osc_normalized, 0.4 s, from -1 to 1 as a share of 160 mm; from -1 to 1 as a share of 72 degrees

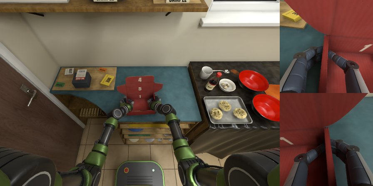R 604 -106 33, 79 1 -62, 4 -100 4, 3, tips 0 -8 143, 12 13 146, -12 12 145. L 590 99 35, 79 8 -60, 7 -100 -3, 5, tips 0 9 143, 12 -13 146, -12 -13 145. Base. Head 0 57. Camera 93 0 906, 54 0 -84, 0 -100 0

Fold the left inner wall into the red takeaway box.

[-0.002, 0.000, 0.001, 0.000, 0.000, 0.000, 0.99, 0.000, 0.000, 0.000, 0.000, 0.000, 0.000, 0.000, 0.000, 0.000, -0.001, 0.000, -0.006, 0.000, 0.000, 0.000, 1.00, 0.000, 0.045, 0.026, 0.000, -0.032, 0.016, 0.000, -0.030, 0.009, 0.000, 0.000, 0.000, 0.000, 0.000]
